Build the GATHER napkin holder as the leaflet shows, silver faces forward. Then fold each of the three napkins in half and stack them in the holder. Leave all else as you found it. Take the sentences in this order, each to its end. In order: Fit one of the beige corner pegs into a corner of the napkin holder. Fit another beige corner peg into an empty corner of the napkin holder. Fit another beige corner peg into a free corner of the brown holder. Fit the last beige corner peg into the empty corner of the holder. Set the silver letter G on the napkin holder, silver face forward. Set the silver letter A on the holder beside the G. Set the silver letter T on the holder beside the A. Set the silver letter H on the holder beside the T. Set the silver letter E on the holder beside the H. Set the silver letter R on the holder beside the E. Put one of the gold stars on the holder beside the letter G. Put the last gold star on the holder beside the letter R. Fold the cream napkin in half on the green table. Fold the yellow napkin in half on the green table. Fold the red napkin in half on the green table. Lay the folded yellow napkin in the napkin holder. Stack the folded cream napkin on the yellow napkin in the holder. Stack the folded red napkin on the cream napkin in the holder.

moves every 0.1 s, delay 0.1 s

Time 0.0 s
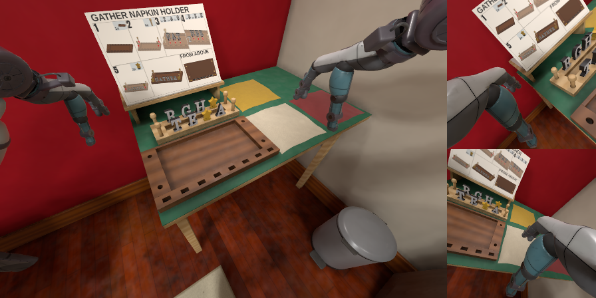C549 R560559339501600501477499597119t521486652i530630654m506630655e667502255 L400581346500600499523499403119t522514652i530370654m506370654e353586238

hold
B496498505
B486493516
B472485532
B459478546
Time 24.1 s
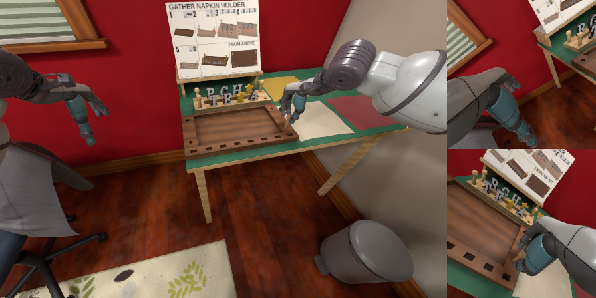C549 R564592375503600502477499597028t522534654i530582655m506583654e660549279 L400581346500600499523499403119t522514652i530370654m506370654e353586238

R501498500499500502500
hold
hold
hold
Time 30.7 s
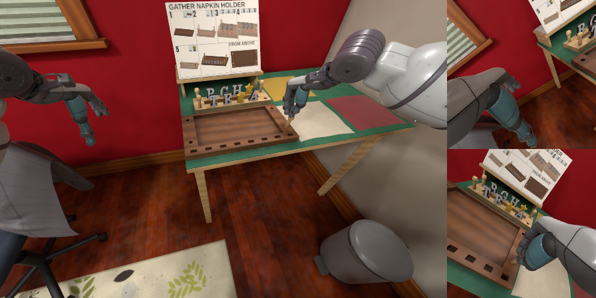C549 R564587374500600500477500597002t522548653i530569654m506571654e660548279 L400581346500600499523499403119t522514652i530370654m506370654e353586238

Rt500505500i500496500m500495500
Rt500503499i500499499m500499499
Rt500506497i500498498m500498498
R500499500i500498499
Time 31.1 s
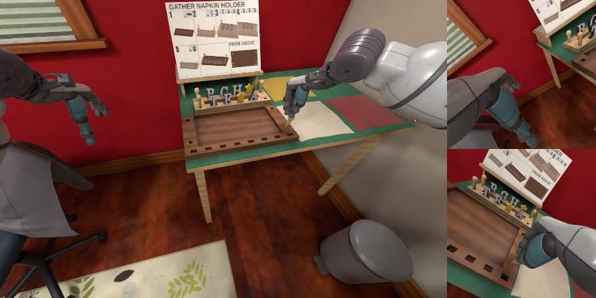C549 R564587375500600500477500597000t521549653i530566654m506569655e660548279 L400581346500600499523499403119t522514652i530370654m506370654e353586238

R501498499t501507498i500497499
R502498498t501504499i500498499
R503499497
R504500497
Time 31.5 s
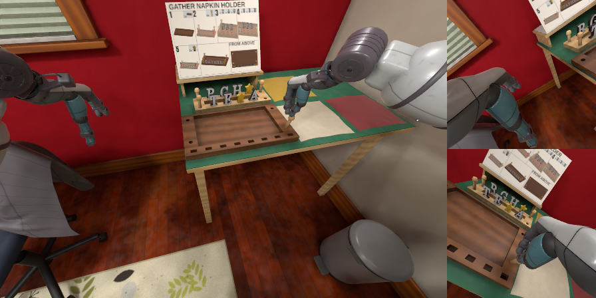C549 R564587374500600500477500597000t521552652i530567654m506568654e661548278 L400581346500600499523499403119t522514652i530370654m506370654e353586238

R504501497t501504499i500497499
R502502498t501505499i500496499
R500503499t501506498i500495499m500499500
R500502500t501506498m500499500
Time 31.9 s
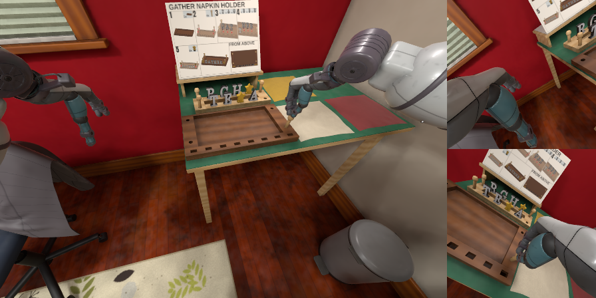C548 R565587373500600500477500597000t521553652i530567654m506566653e662547277 L400581346500600499523499403119t522514652i530370654m506370654e353586238

Rt500501499i499498499m500501500
Rt500499500i499499499m500502501
hold
Ri500498500
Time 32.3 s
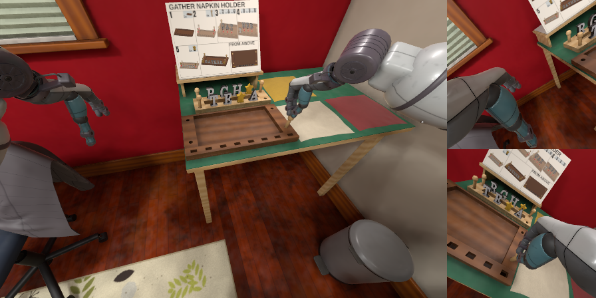C548 R565587373500600500477500597000t521551652i530567654m506565652e662547276 L400581346500600499523499403119t522514652i530370654m506370654e353586238

Rt501503499i500496499
hold
Ri500497499
R500502500t500501500i500498499
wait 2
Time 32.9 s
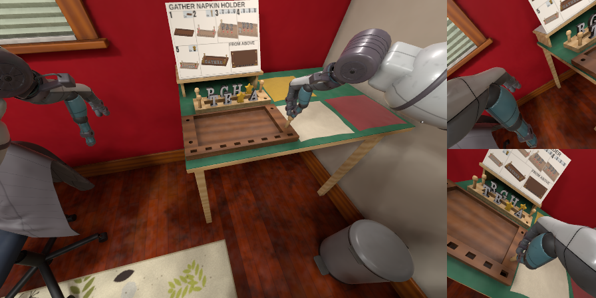C548 R565587373500600500477500597000t521551652i530567654m506565653e662547277 L400581346500600499523499403119t522514652i530370654m506370654e353586238

R499501501
R498501502t501501500i500498500
R497502503
R497502503
R497502503
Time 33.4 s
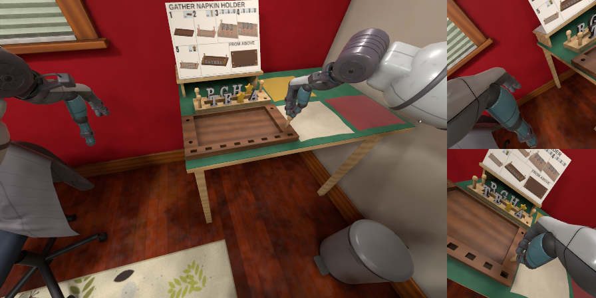C548 R565587374500600500477500597000t521551653i530567654m506565653e661547277 L400581346500600499523499403119t522514652i530370654m506370654e353586238

R498501502
R499501502
hold
hold
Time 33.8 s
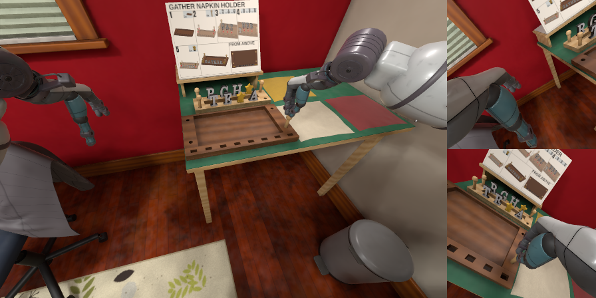C548 R564587374500600500477500597000t521551653i530567655m506565653e660548278 L400581346500600499523499403119t522514652i530370654m506370654e353586238

R500502500
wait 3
R500505500
R500508500
R501510500t501503499i499498499
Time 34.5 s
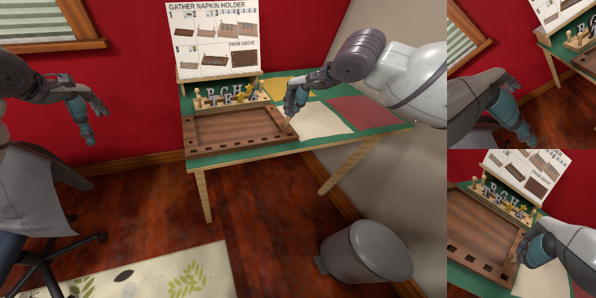C548 R564587375500600500477500597000t521551653i530567655m506564652e660548279 L400581346500600499523499403119t522514652i530370654m506370654e353586238

R501512500t502514495i499491496m500500501
R500515500t502516494i499489496m500500501
R500517500t502516494i499489495m500500501
R501518500t502516494i499488495
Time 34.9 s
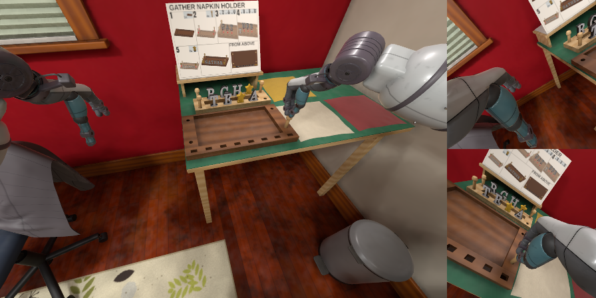C548 R564588375500600501477499597000t521552652i530567654m506562650e661549279 L400581346500600500523500403119t522514652i530370654m506370654e353586239

R501519500t502517494i500487495m500501502
R501520500t503517493i500486494
Rt503518493i499485494m500500502
R501520501
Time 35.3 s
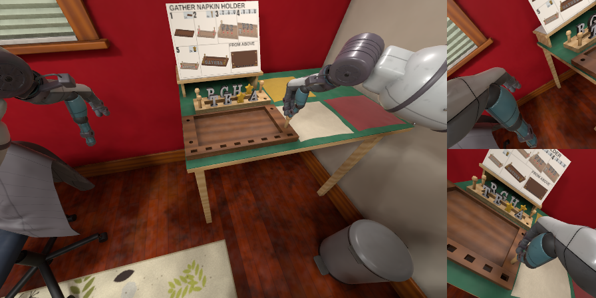C548 R564588375500600502477498597000t521554652i531568655m506561650e661549279 L400581346500600500523500403119t522514652i530370654m506370654e353586239

R500521501t503519492i498484493m500500501
hold
R501522500t503521491i499482493m500500501
hold
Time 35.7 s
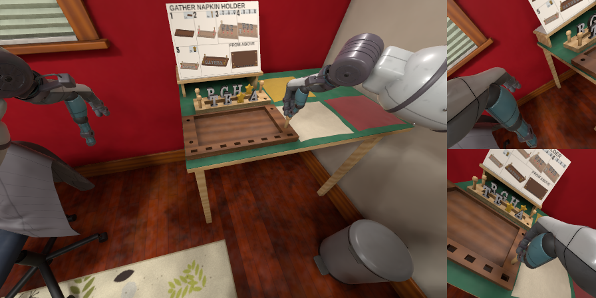C548 R564588376499600502477498597000t521554651i530568655m506560649e661549279 L400581346500600500523500403119t522514652i530370654m506370654e353586239

Rt504522490i499481492
hold
Rt504523490m500499501
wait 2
R501518501
R501513501
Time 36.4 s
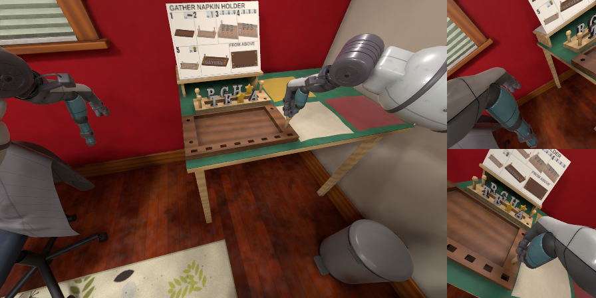C548 R564588375499600502477498597000t521554651i530568655m506560649e661549279 L400581346500600500523500403119t522514652i530370654m506370654e353586239

R501509501
R501504501
R501500501
R501497501i499481492
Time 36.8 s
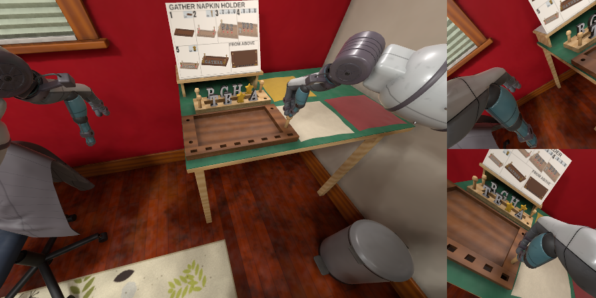C548 R564588375500600501477499597000t521555651i530567655m506560650e661549278 L400581346500600499523499403119t522514652i530370654m506370654e353586238

R501496500
R500496500t503520491i499483493
Rt504522490i499483492
Rt504523490i499482492m501497499
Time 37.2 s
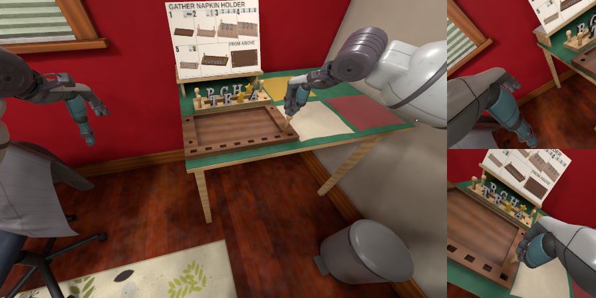C549 R564586375500600500477500597000t521555651i530566654m506561651e660548278 L400581346500600499523499403119t522514652i530370654m506370654e353586238

hold
hold
Rt503521491i497484493m500498499
Rt501506496i498495497m499506501
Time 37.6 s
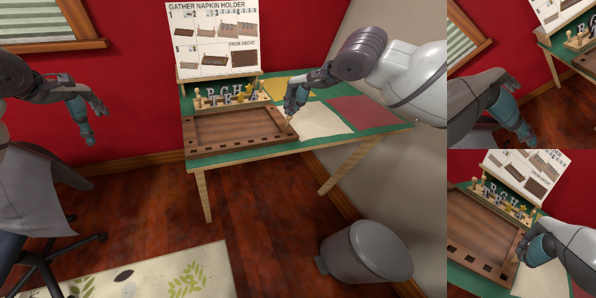C549 R564586375500600500477500597000t522555651i532566654m507562651e660548278 L400581346500600499523499403119t522514652i530370654m506370654e353586238

R500500500t500485501i499511500m499517503
Rt501481501i501519501m499522503
Rt500477502
hold
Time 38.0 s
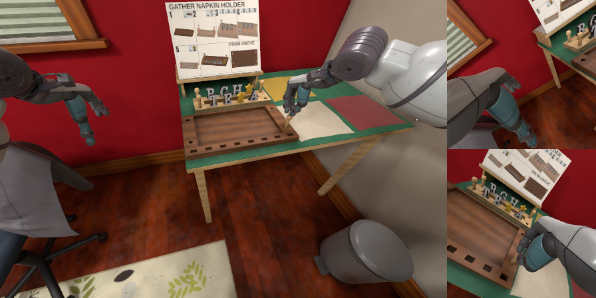C549 R564586375500600500477500597012t522544652i530576654m505578654e660548278 L400581346500600499523499403119t522514652i530370654m506370654e353586238

hold
Rt500498500i499500499
hold
Rt500501500m501500500
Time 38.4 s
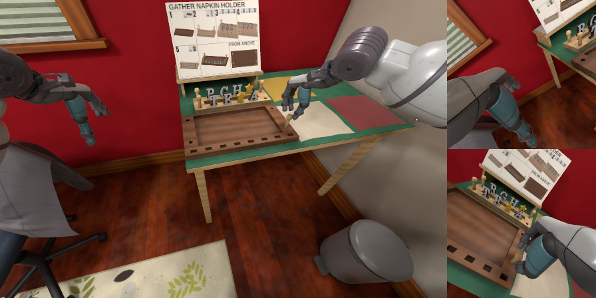C549 R564586375500600500477500597034t521530653i530585655m505585654e660548278 L400581346500600499523499403119t522514652i530370654m506370654e353586238

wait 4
R500501500
R500503500
R500505500
R500508501
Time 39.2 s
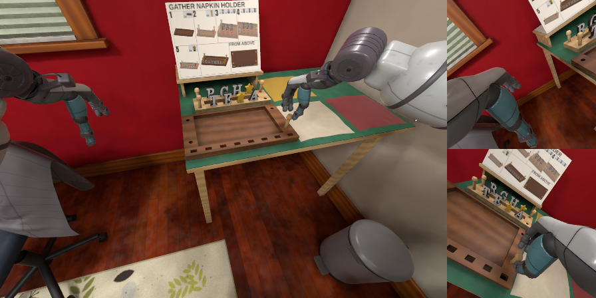C549 R564587375500600500477500597033t521531653i530585654m506585654e660548278 L400581346500600499523499403119t522514652i530370654m506370654e353586238

R500509501
R499510501
R499509500
R499507500
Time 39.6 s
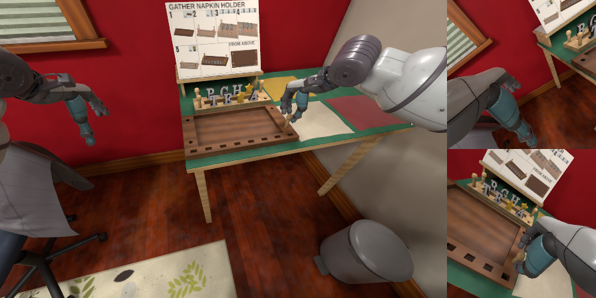C549 R564591375500600500477500597033t521531653i530585654m506585654e660549278 L400581346500600499523499403119t522514652i530370654m506370654e353586238

R500505500
hold
hold
hold
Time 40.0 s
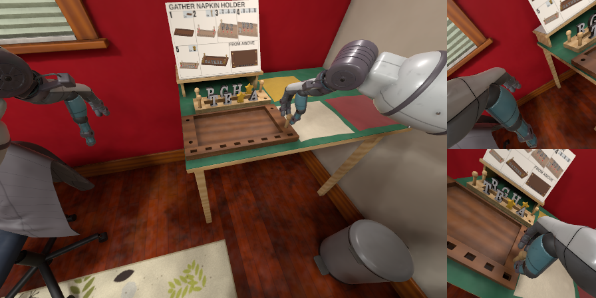C549 R564592375500600500477500597033t521531653i530585654m506585654e660550278 L400581346500600499523499403119t522514652i530370654m506370654e353586238

Rt500501500i500498500m500497500
Rt500503500i500496500m500495500
Ri500496500m500495500
Rt500503500i500496500m500495500
Rt500503500i500496500m500495500
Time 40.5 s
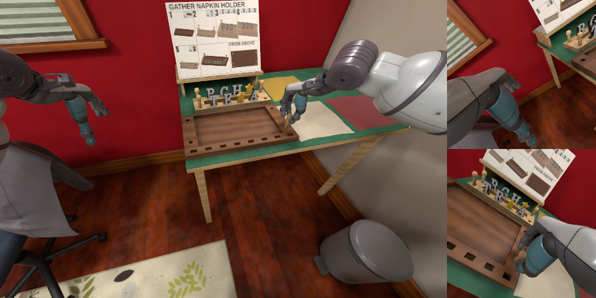C549 R564592375500600500477500597026t521534653i530581654m506580654e660550278 L400581346500600499523499403119t522514652i530370654m506370654e353586238

Ri500496500m500495500
Rt500503500i500495500m500495500
Ri500495500m500495500
Rt500498500i500495500m499500500
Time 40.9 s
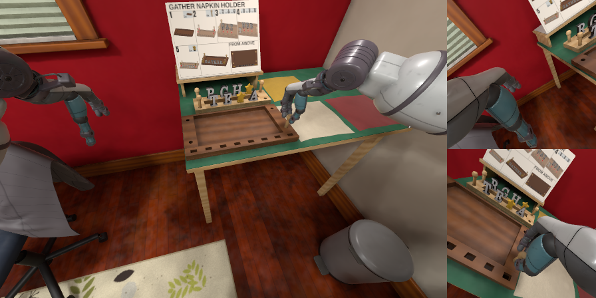C549 R564592375500600500477500597019t521536653i530576655m506575655e660550278 L400581346500600499523499403119t522514652i530370654m506370654e353586238

Ri500495500m500501499
Rt500501500i500499500m500499499
Rt500506499i500499499m500497499
Ri500499499
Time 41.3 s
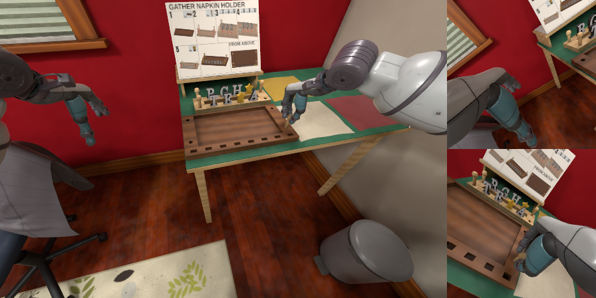C549 R564592375500600500477500597018t521535653i530572655m506574654e660550278 L400581346500600499523499403119t522514652i530370654m506370654e353586238

hold
Rt500505499i500498499m500497499
Ri500497499m501496499
Rt500506499
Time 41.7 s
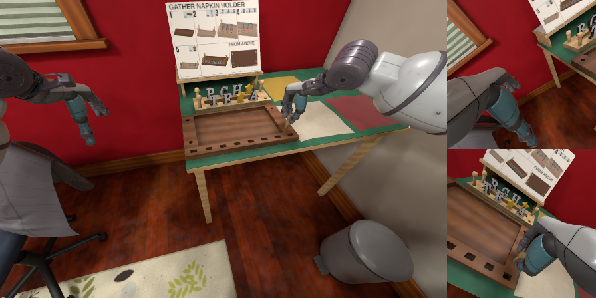C549 R564592375500600500477500597015t522537653i530571654m505573654e660550278 L400581346500600499523499403119t522514652i530370654m506370654e353586238

hold
hold
R500499500
R500498500
Rt500507498m500496498
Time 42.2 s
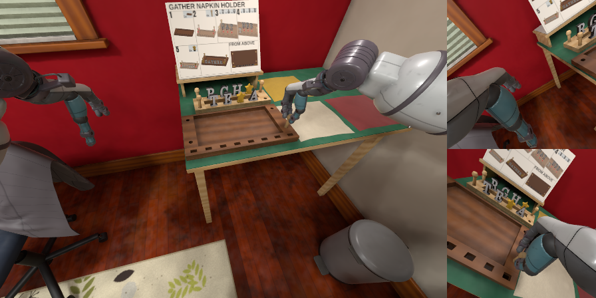C549 R564592375500600500477500597015t522537653i530571654m506573655e660550278 L400581346500600499523499403119t522514652i530370654m506370654e353586238

R500498500
hold
Ri500497499m500495498
hold
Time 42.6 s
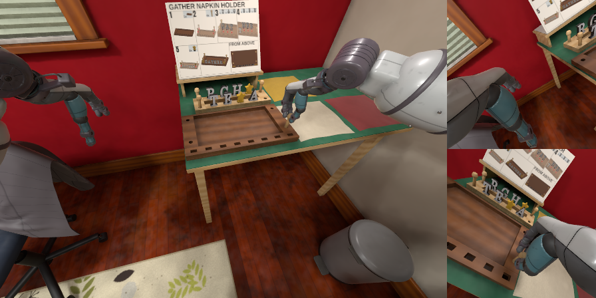C549 R564592375500600500477500597015t522537653i530571654m506573654e660550278 L400581346500600499523499403119t522514652i530370654m506370654e353586238

hold
hold
R500501501
R499501502
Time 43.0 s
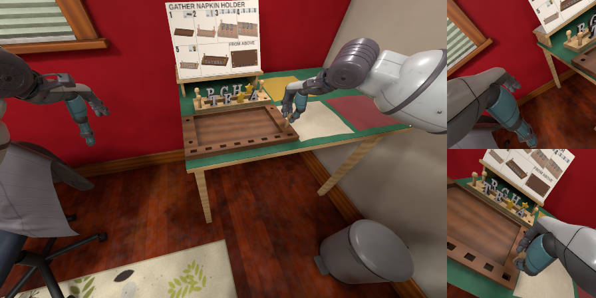C549 R564592375500600500477500597014t522537653i530571654m506573654e660550278 L400581346500600499523499403119t522514652i530370654m506370654e353586238

R499502502
R499502502
R500502501
R500502501
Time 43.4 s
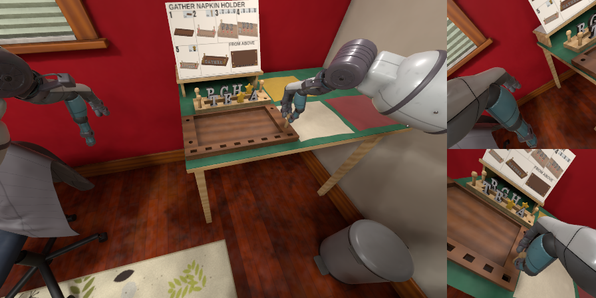C549 R564592376500600500477500597014t522538653i530571654m506573654e660550279 L400581346500600499523499403119t522514652i530370654m506370654e353586238

hold
hold
hold
Rt500503499i500499499m500497499
Rt500499500i500499500m500499500
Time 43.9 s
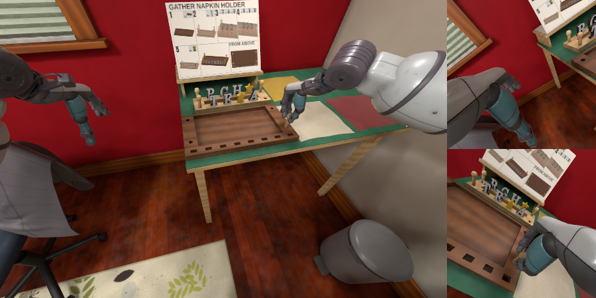C548 R564593376500600500477500597014t522537653i530571654m506573654e660551279 L400581346500600499523499403119t522514652i530370654m506370654e353586238

Ri500501500m500501500
hold
Rt500499500i500502500m500502500
Ri500502500
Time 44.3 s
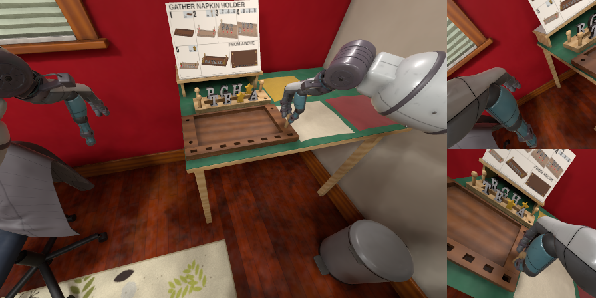C549 R564593376500600500477500597017t522536653i530572654m505574655e660551279 L400581346500600499523499403119t522514652i530370654m506370654e353586238

Rt500495500i500506500m500506500
Rt500492500i500512501m500511500
Ri500511501
Rt500497501
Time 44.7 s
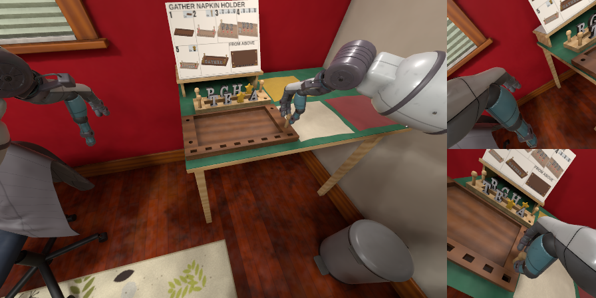C549 R564593376500600500477500597032t522530653i530581654m505583655e660551279 L400581346500600499523499403119t522514652i530370654m506370654e353586238

Rt500501500i500503500
Rt500502500
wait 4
R500494500
R500487500
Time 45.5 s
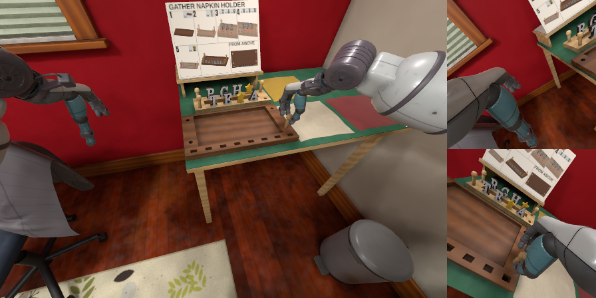C549 R564593376500600500477500597036t522530653i530586654m505586655e660551279 L400581346500600499523499403119t522514652i530370654m506370654e353586238

R500481501
R499479503
R497481511
R495484521e488503519
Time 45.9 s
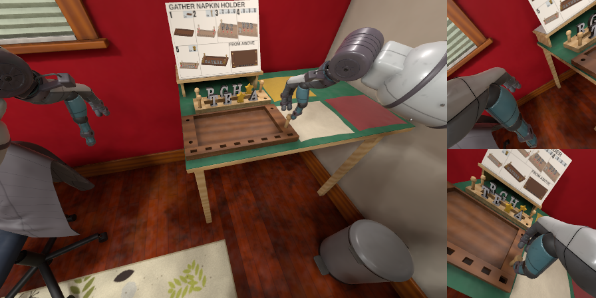C548 R564586377500600500477500597036t522530653i530586654m505586655e659550280 L400581346500600499523499403119t522514652i530370654m506370654e353586238

R493491530
R492497535
R492502538
R492501540
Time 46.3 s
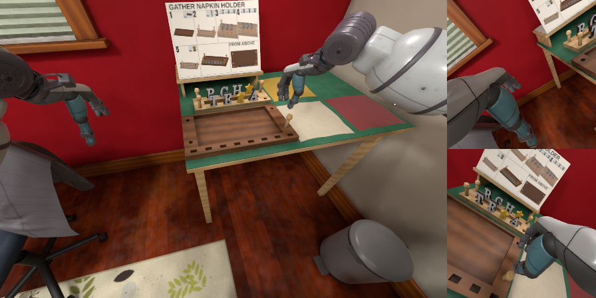C549 R561582387499600499477500597036t522530653i530586654m505586655e653553289 L400581346500600499523499403119t522514652i530370654m506370654e353586238

R491501540
R491501541e475506527
R491501541e475504526
R491500540e474504525
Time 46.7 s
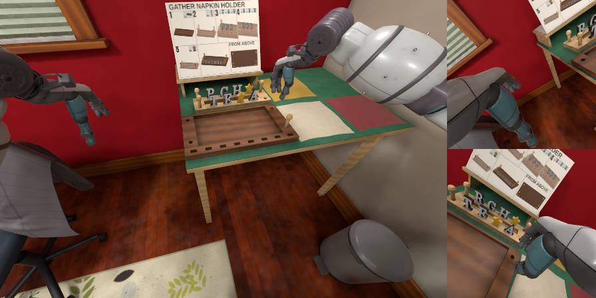C549 R558582404499600499477501597036t522530653i530586654m505586655e643557301 L400581346500600499523499403119t522514652i530370654m506370654e353586238

R491501539e474504524
R492501537
R493501534
R493500532
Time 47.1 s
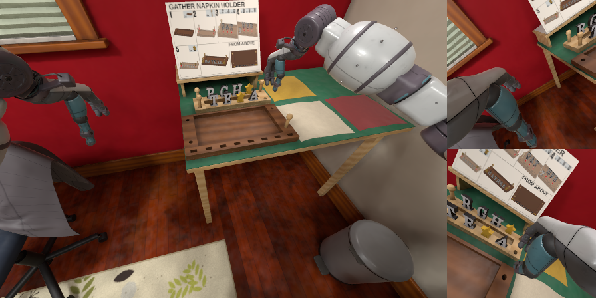C549 R554582420499600499477501597036t522530653i530586654m505586655e632558311 L400581346500600499523499403119t522514652i530370654m506370654e353586238

R494500528
R495501524
R496501520
R497500516
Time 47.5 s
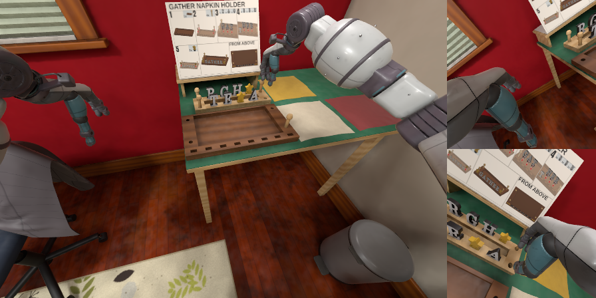C549 R552582432500600499477501597036t522530653i530586654m505586655e623559318 L400581346500600499523499403119t522514652i530370654m506370654e353586238

R499499509501500499500
hold
R500500500
hold
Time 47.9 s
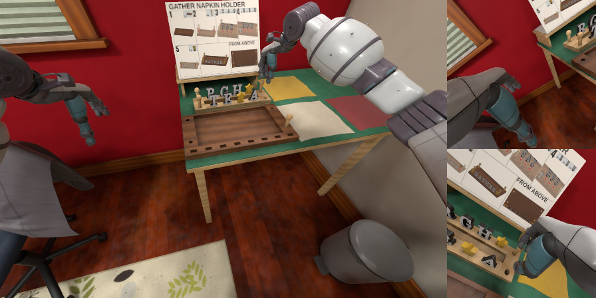C549 R551582436500600499477501597036t522530653i530586654m505586655e619558320 L400581346500600499523499403119t522514652i530370654m506370654e353586238

R500501501
R499500504
R498500507
R497500511
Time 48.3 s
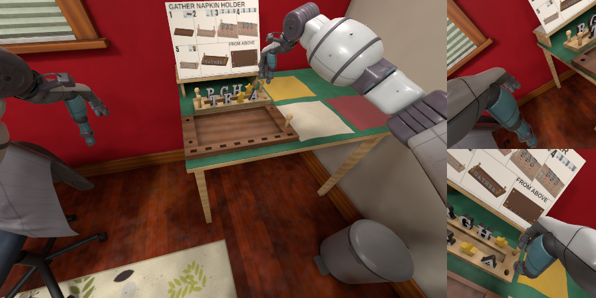C549 R551582437500600500477500597036t522530653i530586654m505586655e618558320 L400581346500600499523499403119t522514652i530370654m506370654e353586238

R497500514e490496506
R496502516e488496507
R496505516501501500500e488498507
R497512513
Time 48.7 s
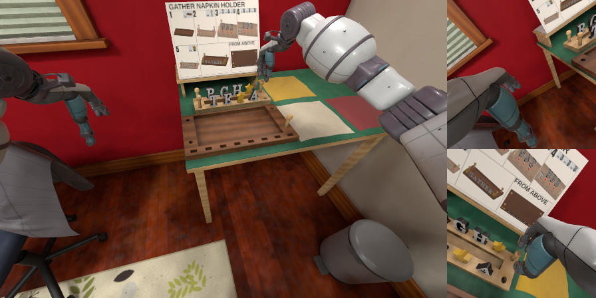C549 R550582441500600499477501597036t522530653i530586654m505586655e614557323 L400581346500600499523499403119t522514652i530370654m506370654e353586238

R498515509
R500517504
R500516501
R500512500
